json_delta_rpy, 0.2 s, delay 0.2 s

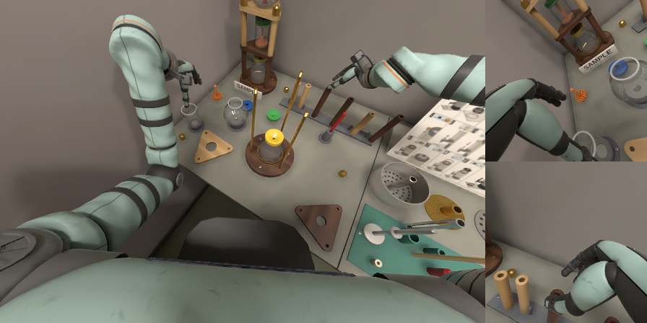R 625 -260 951, 28 50 -82, 87 -49 0, 20, tips 13 16 105, 13 62 105, 5 36 62. L 531 184 972, 0 0 -100, -99 17 0, 81, tips 13 10 103, 18 -89 104, 3 -90 105. Base. Head 4 55. Camera 142 4 1320, 43 4 -90, 7 -100 -1

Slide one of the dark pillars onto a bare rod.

{"right": {"position": {"x": 0.1, "y": 0.2, "z": -14.7}, "rotation": {"roll": 0.0, "pitch": 0.0, "yaw": -0.5}}}
